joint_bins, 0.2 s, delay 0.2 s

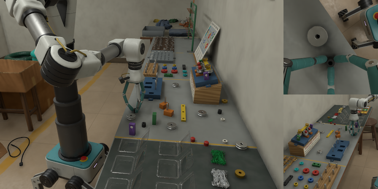R joints 55 33 -89 122 54 -90 -37, 408 -39 17, 0 0 -100, -58 82 -1, 16, tips 0 -15 199, 12 7 199, -12 7 199. Torso joints 397. Base. Camera 740 -943 544, -29 86 -42, 95 32 0

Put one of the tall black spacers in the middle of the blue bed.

128 128 128 128 128 128 128 0 128 131 127 125 126 127 130 125 127 128 128 128 128
